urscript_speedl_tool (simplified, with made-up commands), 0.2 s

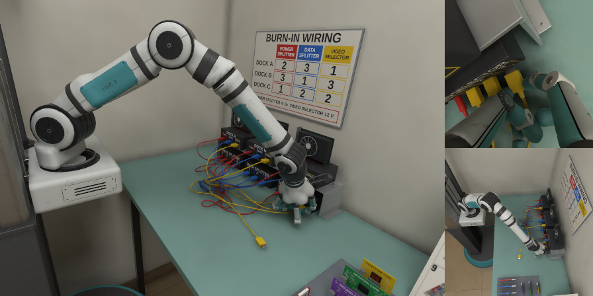R 283 480 718, 34 87 35, -69 49 -54, 39, tips 0 28 99, 15 0 145, 16 22 108, -16 22 108, -16 -4 145. Base. Camera 1305, 2 36 93, 100 -6 0

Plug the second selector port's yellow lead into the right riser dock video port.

speedl(in_tool([-0.002, -0.005, 0.003, 0.00, 0.00, 0.00]), a=5)
rq_move(193)
set_thumb([0.000, 0.000, 0.000])
set_index([0.000, 0.000, 0.000])
set_middle([0.000, 0.000, 0.000])
set_ring([0.000, 0.000, 0.000])
set_little([0.000, 0.000, 0.000])
set_base([0.000, 0.000, 0.00])
